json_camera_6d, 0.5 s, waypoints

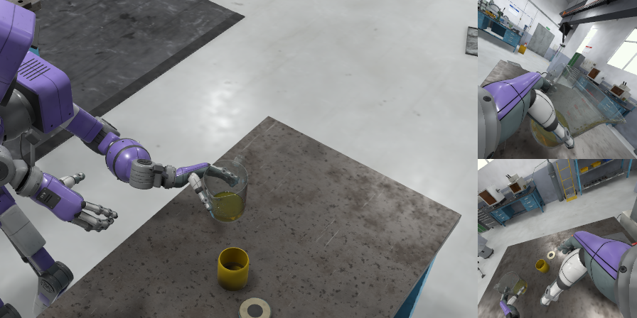R -302 79 1422, 45 2 89, 62 71 -33, 96, tips 15 -12 123, 21 106 124, 4 106 125, -13 107 122. L -46 91 1853, 77 63 -10, -59 64 -49, 96, tips 15 13 123, 21 -105 124, 4 -103 126, -13 -99 123. Camera 1471, 5 -72 -69
{"right": {"position": [-0.302, 0.079, 1.422], "rotation": [0.639, -0.706, -0.306, 0.623, 0.708, -0.332], "gripper": 0.096, "thumb": [0.015, -0.012, 0.123], "index": [0.021, 0.106, 0.124], "middle": [0.004, 0.106, 0.125], "ring": [-0.013, 0.107, 0.122]}, "left": {"position": [-0.046, 0.091, 1.853], "rotation": [0.245, -0.438, -0.865, -0.594, 0.637, -0.491], "gripper": 0.096, "thumb": [0.015, 0.013, 0.123], "index": [0.021, -0.105, 0.124], "middle": [0.004, -0.103, 0.126], "ring": [-0.013, -0.099, 0.123]}}

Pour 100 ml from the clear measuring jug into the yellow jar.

{"right": {"position": [-0.302, 0.079, 1.422], "rotation": [0.639, -0.706, -0.306, 0.623, 0.708, -0.333], "gripper": 0.096, "thumb": [0.015, -0.012, 0.123], "index": [0.021, 0.106, 0.124], "middle": [0.004, 0.106, 0.125], "ring": [-0.013, 0.107, 0.122]}, "left": {"position": [-0.077, 0.096, 1.903], "rotation": [0.310, -0.536, -0.785, -0.580, 0.547, -0.603], "gripper": 0.087, "thumb": [0.017, -0.023, 0.128], "index": [0.021, -0.087, 0.128], "middle": [0.004, -0.093, 0.126], "ring": [-0.012, -0.095, 0.123]}}
